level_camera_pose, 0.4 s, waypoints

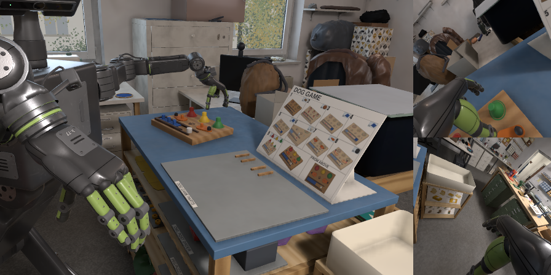R -131 268 366, 0 100 0, 97 0 -25, 96, tips 15 -12 123, 21 106 124, 4 106 125, -13 107 122, -28 104 102. L 59 391 1416, 1 100 -1, -83 0 -56, 81, tips 15 1 125, 24 -96 126, 6 -95 126, -10 -40 66, -22 -39 60. Base. Camera 526, 1 36 93, 100 -4 0
R467567342500600500597500475096t500500500i500500500m500500500r500500500l500500500 L515598604501600499417500444081t500500500i500500500m500500500r500500500l500500500 B500500500

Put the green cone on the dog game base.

L501588588501600499417500444096t500511498i499490498m500489499r500500499
